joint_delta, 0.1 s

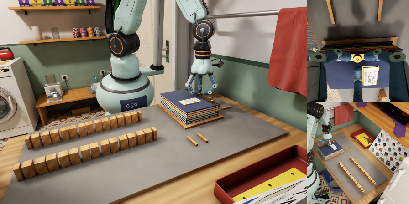R joints -34 16 124 -9 32 75, 306 220 83, 0 0 -100, 84 -55 0, 31, tips 0 -24 132, 20 11 133, -20 12 132. Torso joints 256. Base. Camera 884 -243 363, -84 36 -40, 41 91 -4

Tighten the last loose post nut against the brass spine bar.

R492473505504524413499t500500500i500500500m500500500 B500500500
